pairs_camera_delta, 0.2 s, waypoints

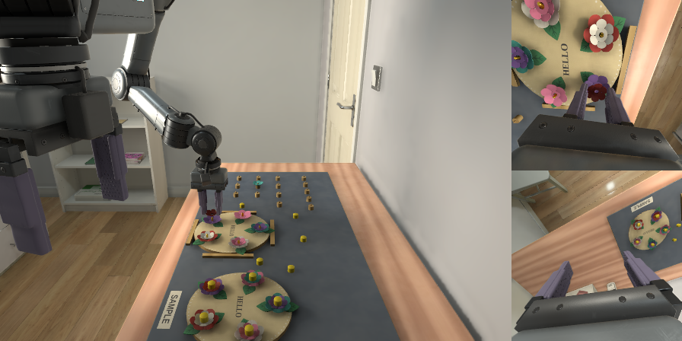R -173 39 335, 1 93 37, 30 -36 89, 94. L -128 112 992, 2 93 37, -99 -3 13, 34. Base. Camera 530, -1 -93 -37

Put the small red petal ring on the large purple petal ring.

R: position x=+0 y=+0 z=+0 | L: position x=+0 y=+2 z=+1 grip=-1 | base forward=+0 left=-1 turn_left=+0.0
